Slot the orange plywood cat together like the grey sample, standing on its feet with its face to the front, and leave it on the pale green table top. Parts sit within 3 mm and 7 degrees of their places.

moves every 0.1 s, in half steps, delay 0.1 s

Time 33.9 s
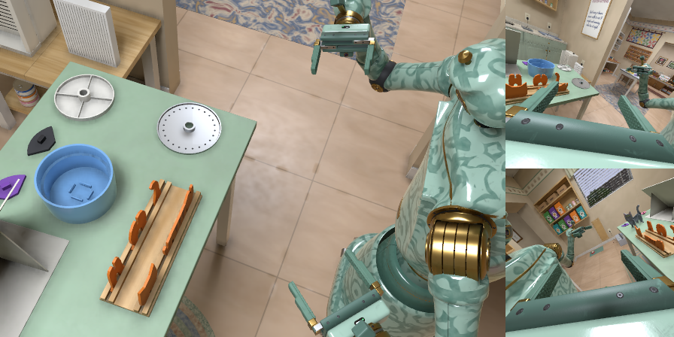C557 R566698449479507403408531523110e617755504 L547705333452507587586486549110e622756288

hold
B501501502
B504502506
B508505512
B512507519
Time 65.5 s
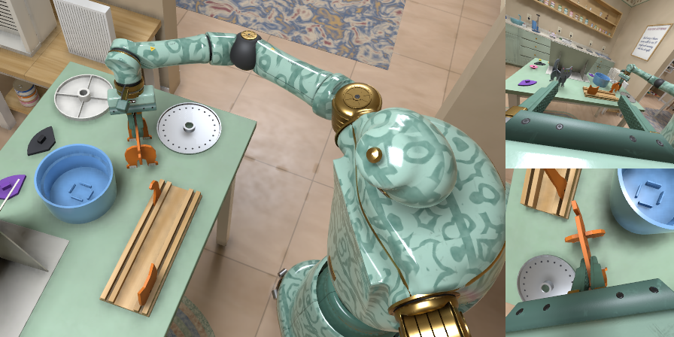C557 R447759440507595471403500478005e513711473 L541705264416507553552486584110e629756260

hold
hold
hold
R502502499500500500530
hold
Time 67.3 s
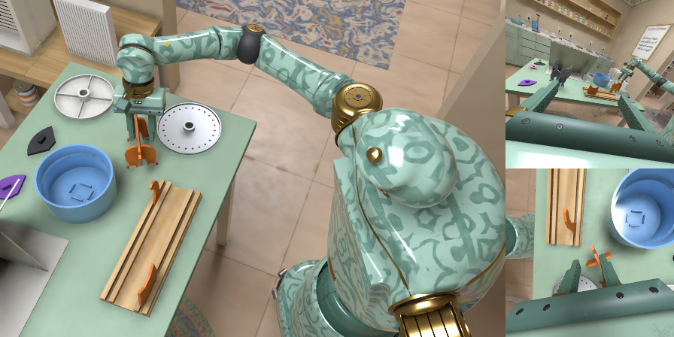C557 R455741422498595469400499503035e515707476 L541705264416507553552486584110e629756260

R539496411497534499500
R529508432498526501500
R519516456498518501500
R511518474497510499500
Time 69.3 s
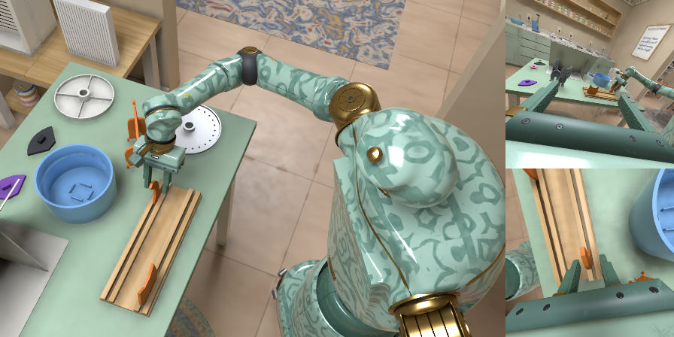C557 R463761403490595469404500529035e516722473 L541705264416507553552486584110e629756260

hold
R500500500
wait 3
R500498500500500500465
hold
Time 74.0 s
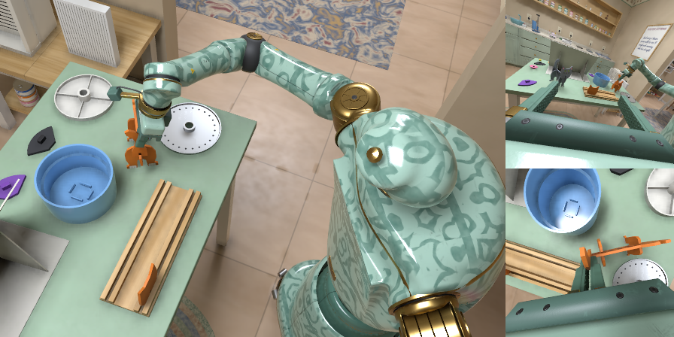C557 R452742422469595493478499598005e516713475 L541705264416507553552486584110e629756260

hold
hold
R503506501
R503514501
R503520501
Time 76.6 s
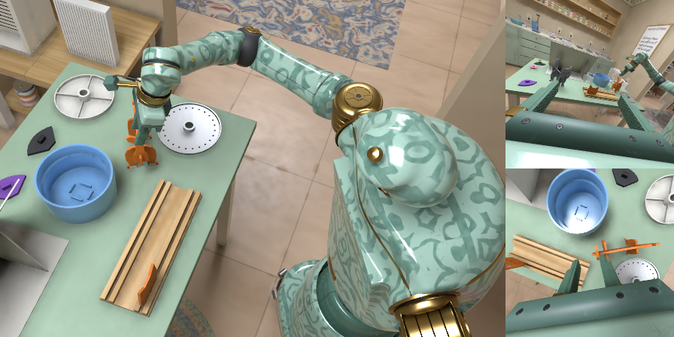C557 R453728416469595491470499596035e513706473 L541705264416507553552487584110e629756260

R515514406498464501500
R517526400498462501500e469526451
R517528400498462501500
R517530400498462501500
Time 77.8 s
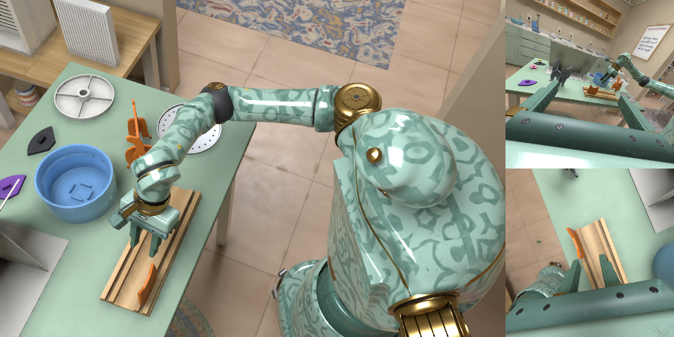C557 R464744353485594468409500541035e497716436 L541705264416507553552486584110e629756260

R509526457498482501500
R505520475498490501500
R502516487498494501500
R502512495
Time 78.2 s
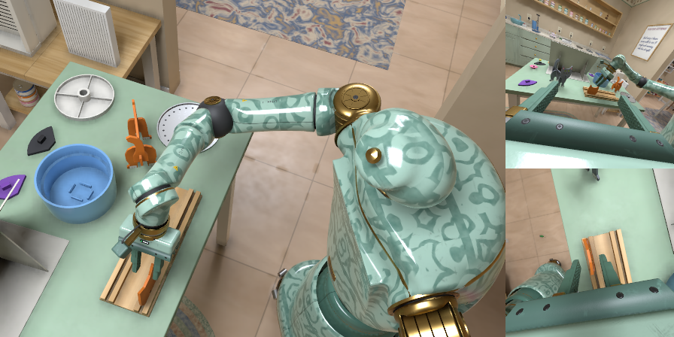C557 R465749344489593466404500529035e496719427 L541705264416507553552486584110e629756260

R501508497
hold
hold
hold
R501518502
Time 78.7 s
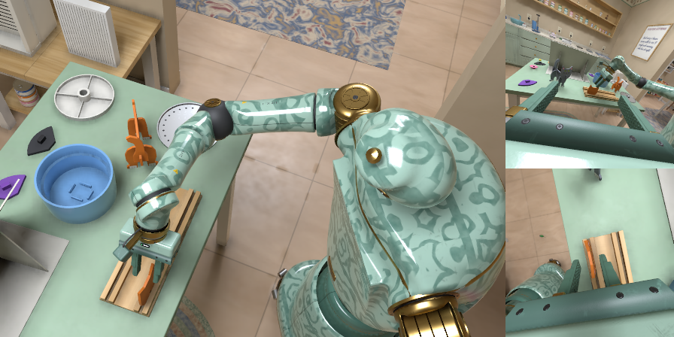C557 R465751343489593466404500529035e497720427 L541705264416507553552486584110e629756260

R503538501
R503548501
R501546502
R501536502
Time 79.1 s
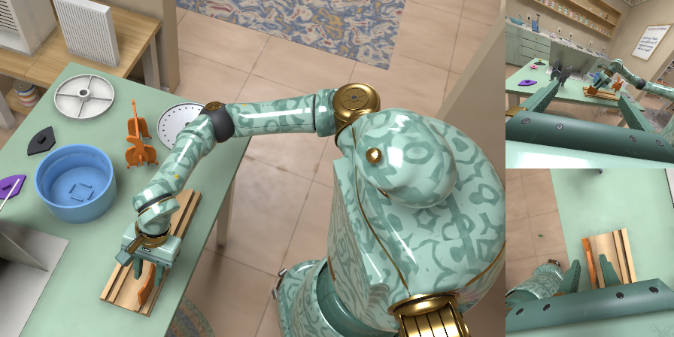C557 R466758344489593466404500529035e498724427 L541705264416507553552486584110e629756260

R501524502
R500514500
R500508500
hold
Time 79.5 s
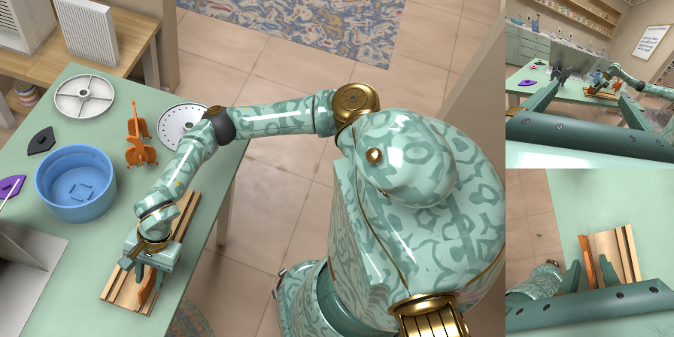C557 R465764344489593466404500529035e499727428 L541705264416507553552486584110e629756260

hold
hold
R502498499500500500465
hold
hold
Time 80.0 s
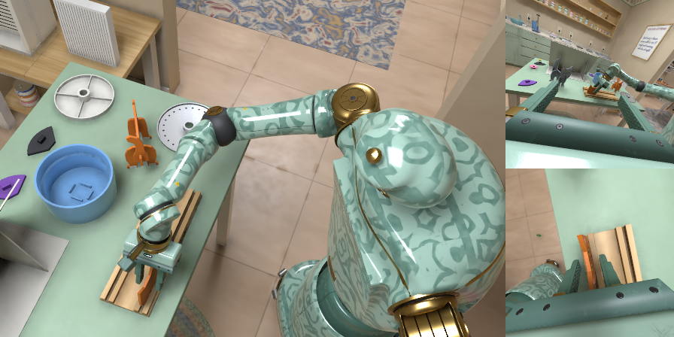C557 R466764344489593466404500529008e499727428 L541705264416507553552486584110e629756260

R501500502
hold
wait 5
R501486502
R501468502
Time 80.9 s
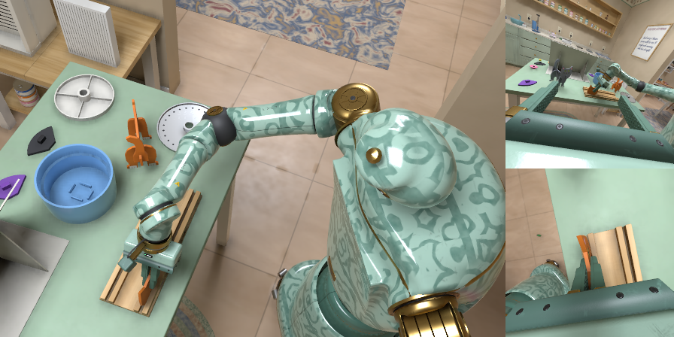C557 R466764344489593466404500529006e499727428 L541705264416507553552486584110e629756260

R499448507500502500500
R497438520500504500500
R491440548500512500500e497476533
R485448574500520500500
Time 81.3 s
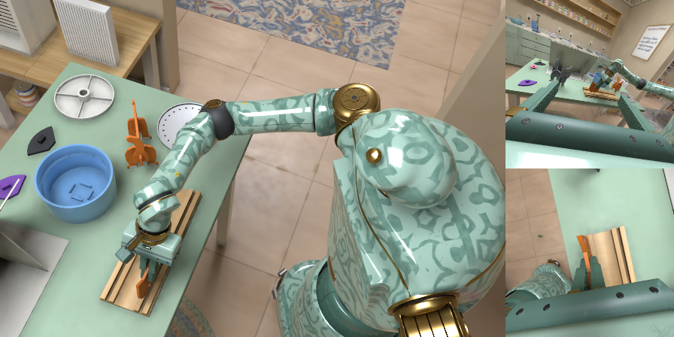C557 R465754346489593466405500531006e497722430 L541705264416507553552486584110e629756260

R483454591499524498500
R482452598499526498500
R481452601502526499500
R481454601502526499500
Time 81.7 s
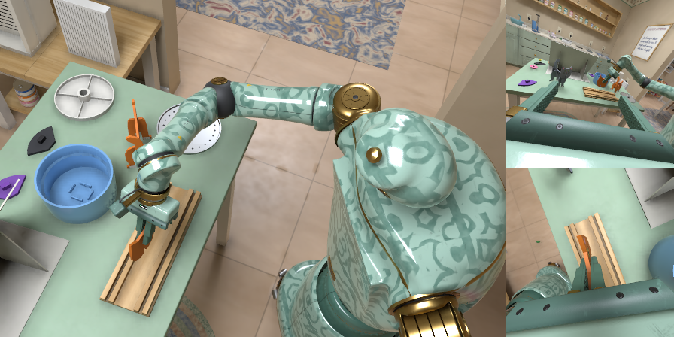C557 R462744364483593467411500546006e499717444 L541705264416507553552486584110e629756260

R481452601500528500500
R482452602500528500500
R482454602502526499500e526476557
R481452601502526499500
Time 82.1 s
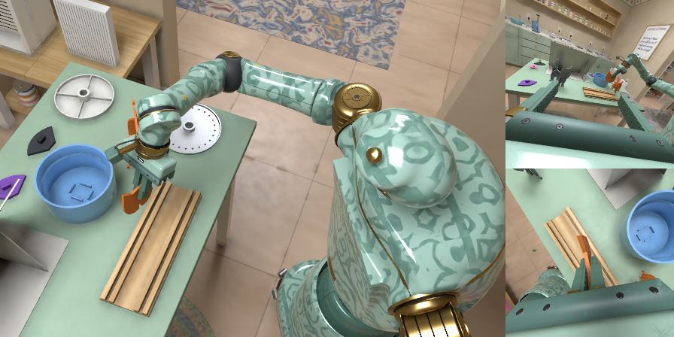C557 R457732388476593472424500565006e505710461 L541705264416507553552486584110e629756260

R480454599500526500500
R479452602500526500500
R482454602500526500500
R481460601501528502500
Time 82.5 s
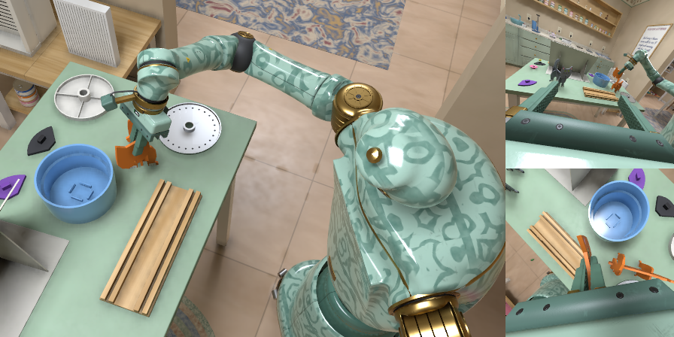C557 R452722410471593477438500579006e511704472 L541705264416507553552486584110e629756260

R481484601501528502500
R483508600502526499500
R482524602502526499500
R482532602501526502500
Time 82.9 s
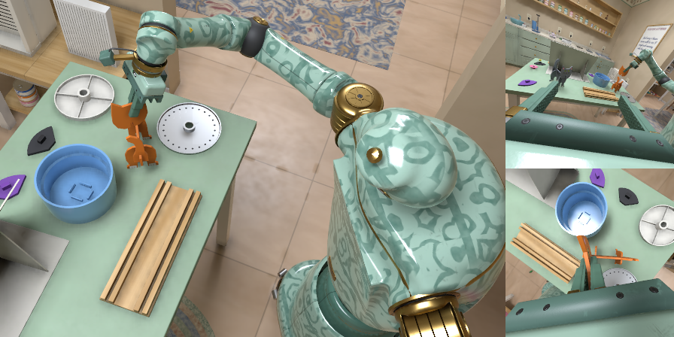C557 R449720429468593483453500588006e517702478 L541705264416507553552486584110e629756260

R483534600501526502500
R485534592500524500500
R490530566500518500500
R495526541501512502500
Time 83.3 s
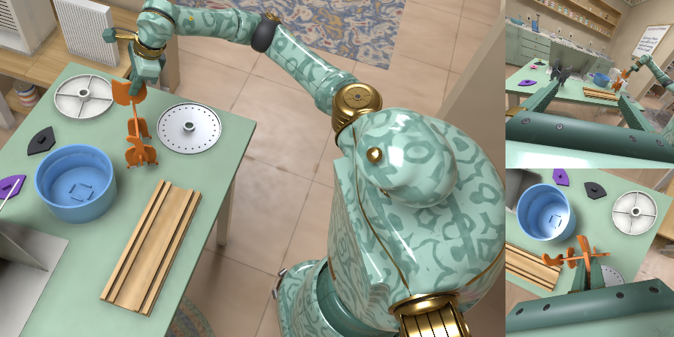C557 R445727451465593489471500596006e524705485 L541705264416507553552486584110e629756260

R498520522
R498516510500504500500
R500512504500502500500
R501508502
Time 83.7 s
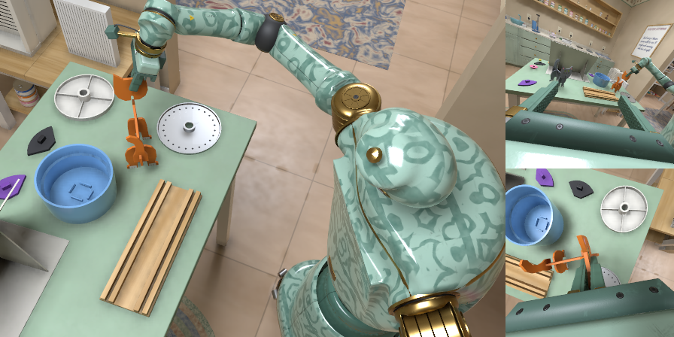C557 R444732457464593492477500597006e527707486 L541705264416507553552487584110e629756260

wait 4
R500500500
hold
hold
hold
R502508499
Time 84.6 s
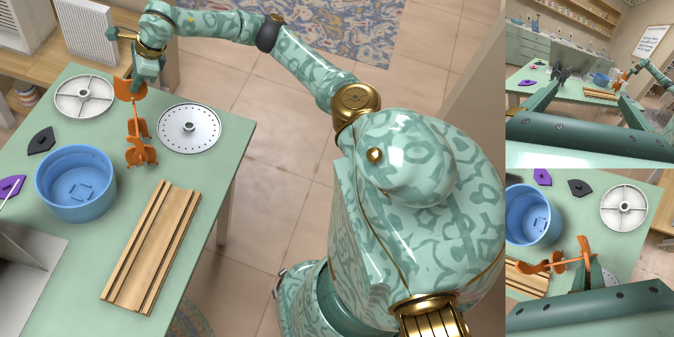C557 R444733457464593492477500597006e527707487 L541705264416507553552486584110e629756260

R502520499499500498500
R501524502
R501522502
R502514499
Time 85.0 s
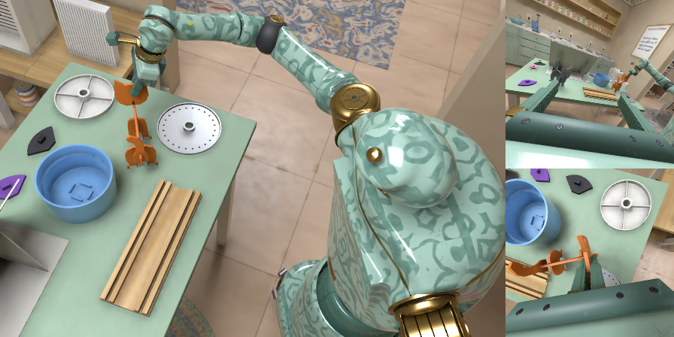C557 R444737457465593491477500597006e527708487 L541705264416507553552486584110e629756260

R502506499
hold
R501500502
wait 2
R500506500
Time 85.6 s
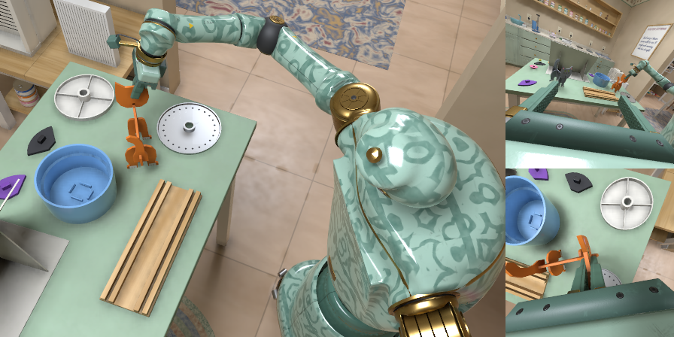C557 R444739457465593491477500597006e528709487 L541705264416507553552486584110e629756260

R500512500
R500520500
R500522500
R500516500
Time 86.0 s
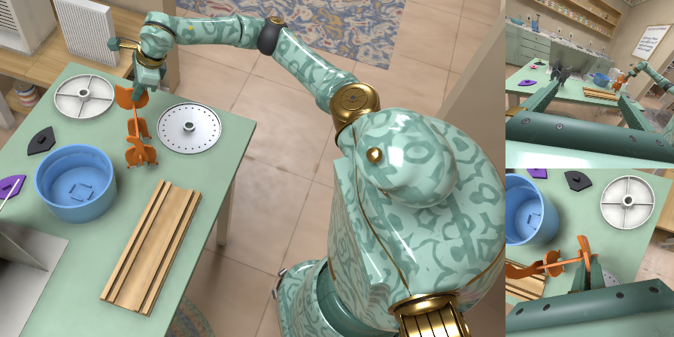C557 R444742457465593491477500597006e528710487 L541705264416507553552486584110e629756260

R503510501
hold
hold
hold
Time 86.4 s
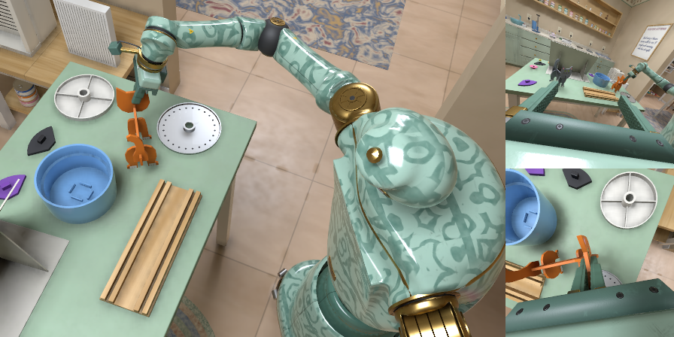C557 R444744457464593491477500597006e529710487 L542705264416507553552487584110e629756260

R500502500502500499530
hold
hold
hold
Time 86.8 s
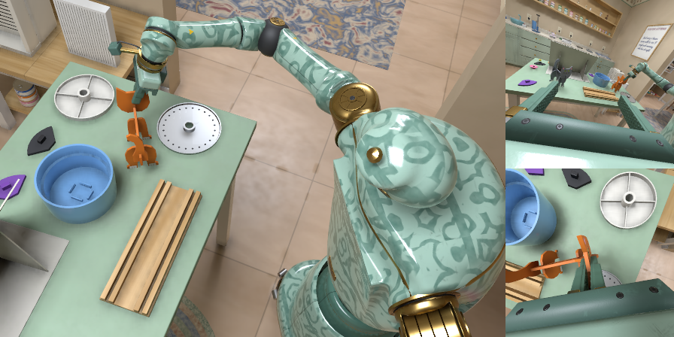C557 R444744457465593492477500597006e529710487 L541705264416507553552486584110e629756260

hold
hold
hold
hold
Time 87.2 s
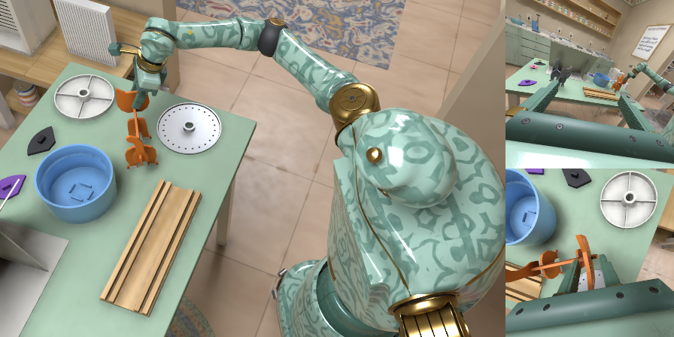C557 R444745457465593492477500597036e529711487 L541705264416507553552486584110e629756260

hold
R500498500
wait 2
R502476499
R502452499
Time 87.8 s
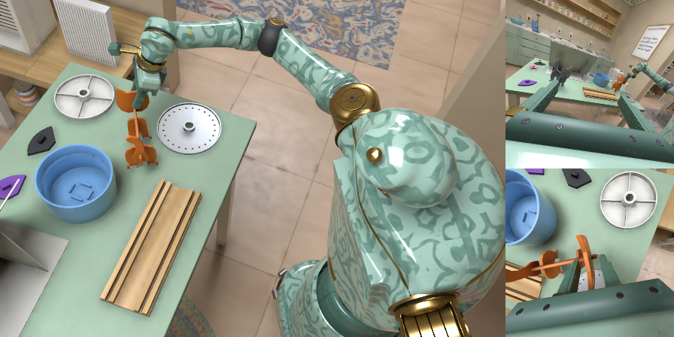C557 R444744457465593492477500597036e529711487 L541705264416507553552486584110e629756260

R502432499
R502422499
R508432498
R513450495
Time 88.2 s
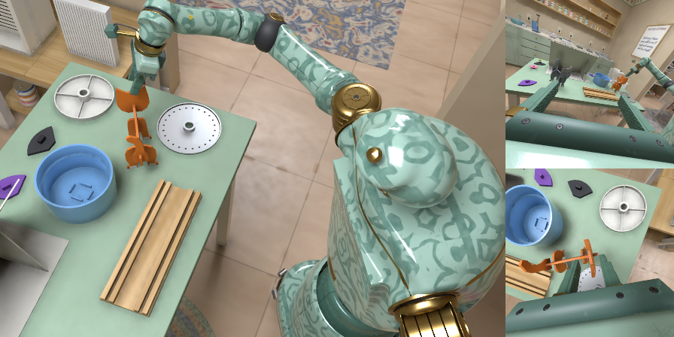C557 R445728457465593492477500597036e526705486 L541705264416507553552486584110e629756260

R518464495
R520474496
R519482497
R514486497
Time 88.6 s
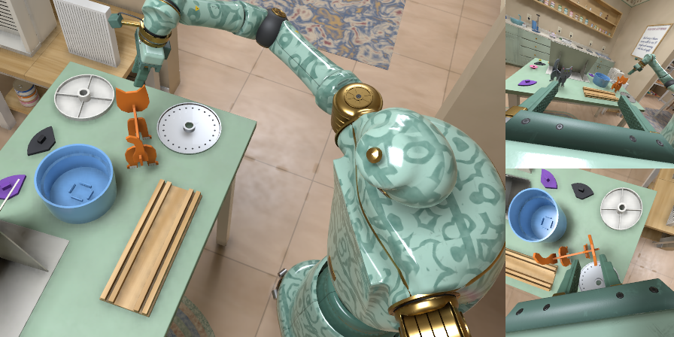C557 R448722456465593492477499597036e527703487 L541705264416507553552486584110e629756260

R510492497
R505496497
hold
hold
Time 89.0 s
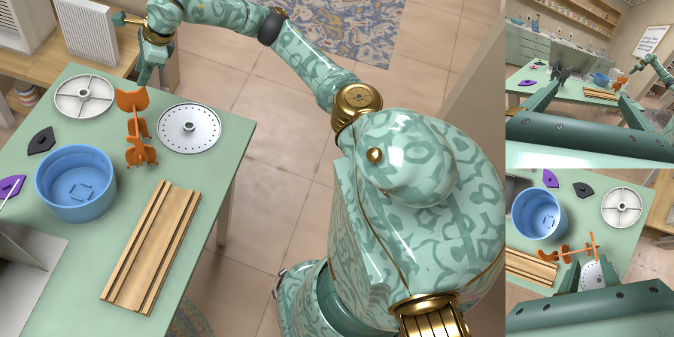C557 R450721455465593492477499597036e528702487 L541705264416507553552486584110e629756260

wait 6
R503498501
hold
hold
hold
hold
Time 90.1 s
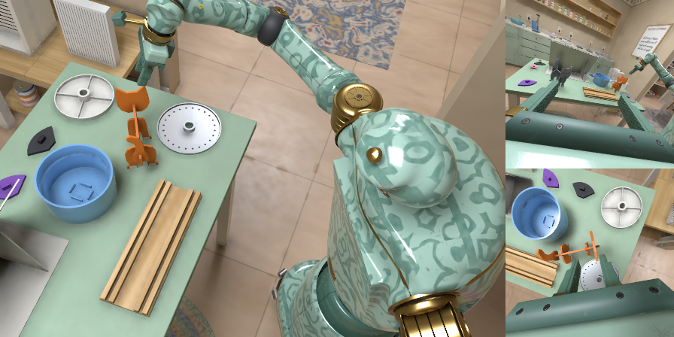C557 R450721455465593492477499597036e528702487 L541705264416507553552486584110e629756260

hold
hold
hold
hold
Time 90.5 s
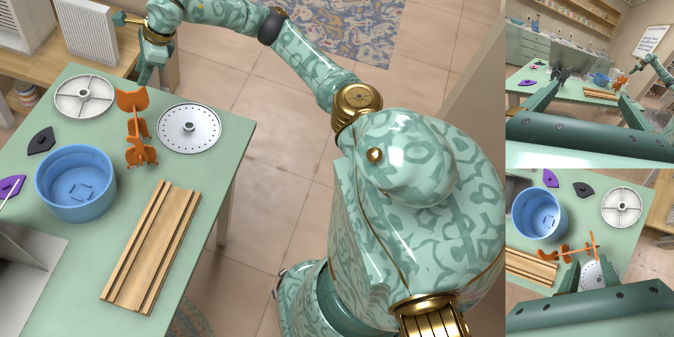C557 R450721455465593492477499597036e528702487 L541705264416507553552486584110e629756260

done
